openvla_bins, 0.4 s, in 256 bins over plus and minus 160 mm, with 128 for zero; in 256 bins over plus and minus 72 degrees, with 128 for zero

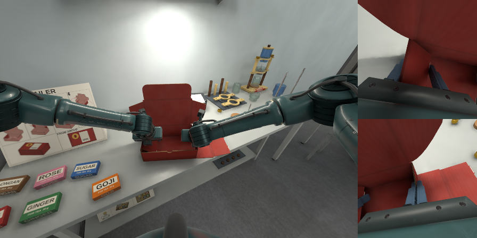R 65 77 608, -1 14 99, 100 -1 2, 2. L -128 95 614, -5 36 93, 100 -3 7, 60. Base. Camera 475, 0 -80 -60

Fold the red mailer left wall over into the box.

128 128 128 128 128 128 4 127 137 137 133 129 126 168 128 128 128
